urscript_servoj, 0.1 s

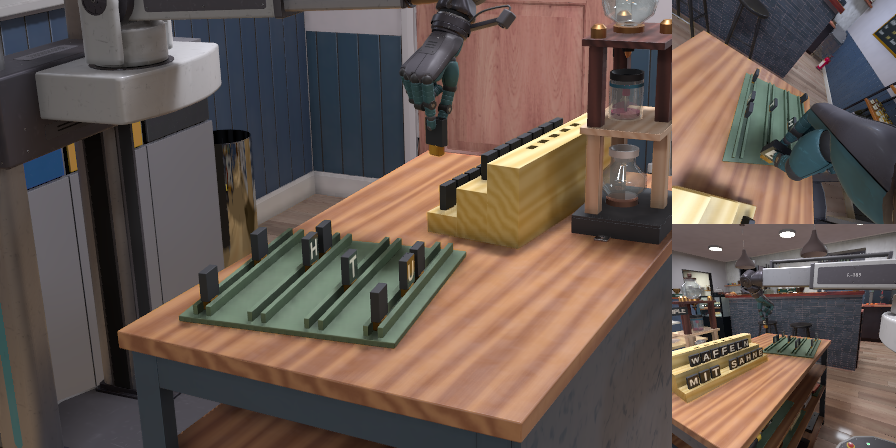R joints 1 93 201 -31 -104 106, 708 -105 224, 3 7 -100, -37 -93 -7, 0, tips 15 40 122, 16 62 122, 7 32 71, -8 29 64, -17 31 56. Torso joints 700. Camera 1322 -1744 664, -42 85 -33, 90 42 -5
servoj([0.0153, 1.6181, 0.201, -0.5466, -1.8077, 1.8580])
rq_move(255)
set_thumb([0.015, 0.040, 0.122])
set_index([0.016, 0.062, 0.122])
set_middle([0.007, 0.032, 0.071])
set_ring([-0.008, 0.029, 0.064])
set_little([-0.017, 0.031, 0.056])
set_torso([0.700])

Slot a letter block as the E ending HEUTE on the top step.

servoj([-0.0503, 1.6181, 0.184, -0.5793, -1.6110, 1.5566])
rq_move(254)
set_thumb([0.016, 0.055, 0.116])
set_index([0.018, 0.050, 0.119])
set_ring([-0.008, 0.029, 0.063])
set_little([-0.017, 0.031, 0.057])
